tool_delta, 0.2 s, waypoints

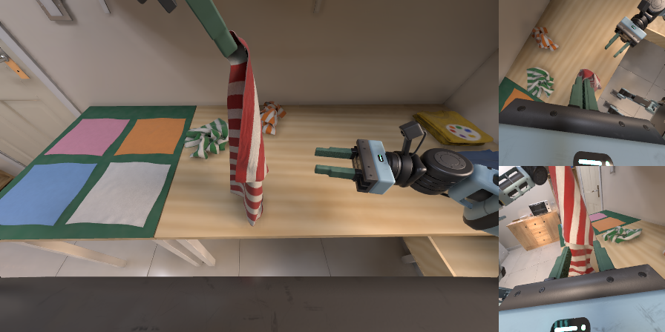R 161 286 243, -96 12 24, 24 -1 97, 42. L -32 67 256, 43 84 34, 34 21 -92, 2. Base. Head 0 52. Camera 1305, 0 78 62, 100 0 0

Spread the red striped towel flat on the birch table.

R498504504495500501500 L504492501505498489501
